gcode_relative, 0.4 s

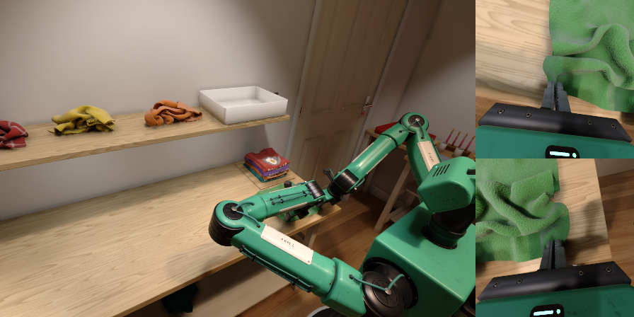R 472 -94 33, 40 -4 -92, -8 -100 1, 3. L 486 98 32, 40 0 -92, 0 -100 0, 4. Base. Camera 3 740 757, 70 -51 -51, -56 -83 7

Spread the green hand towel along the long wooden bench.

T1 G91 G1 X17.3 Y-2.9 Z50.5 A0.4 B4.3 C1.8 S0.0
T2 G91 G1 X10.9 Y2.5 Z51.3 A0.2 B4.1 C0.0 S0.0
